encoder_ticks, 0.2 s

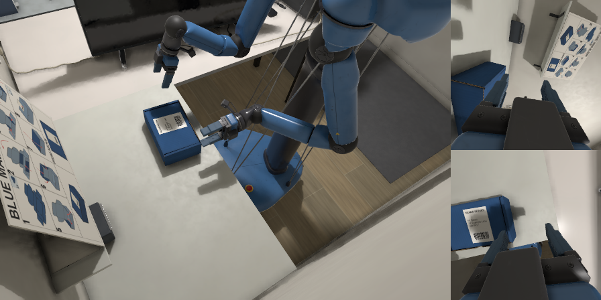R joints -15 9 118 0 -109 1, 505 -103 962, 29 8 -95, 24 -97 -1, 80. L joints -42 -35 117 89 59 11, 390 194 953, 95 29 -6, 4 7 100, 70. Torso joints 702. Base. Camera 554 779 1877, -21 -48 -85, -97 22 11
1882,2154,3385,2053,806,2058,80,1573,1646,3381,3063,2714,2169,70,702,0,0,2048

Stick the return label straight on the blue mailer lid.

1901,2155,3387,2048,804,2035,80,1575,1646,3380,3062,2712,2170,70,702,0,0,2048
